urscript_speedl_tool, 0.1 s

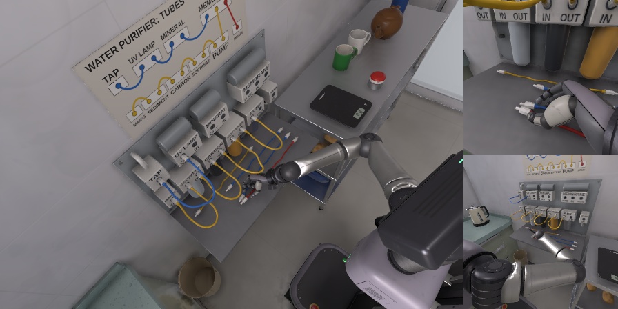R -76 954 395, -50 71 -50, -71 0 71, 12, tips 12 22 104, 13 57 105, 5 37 62, -8 34 55. Base. Camera 1786, -13 85 51, 99 15 0

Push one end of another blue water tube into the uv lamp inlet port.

speedl(in_tool([0.037, 0.175, 0.031, 0.00, 0.00, 0.00]), a=5)
rq_move(219)
set_thumb([0.000, 0.000, 0.000])
set_index([0.000, 0.000, 0.000])
set_middle([0.000, 0.000, 0.000])
set_ring([0.000, 0.000, 0.000])
set_base([0.000, 0.000, 0.00])
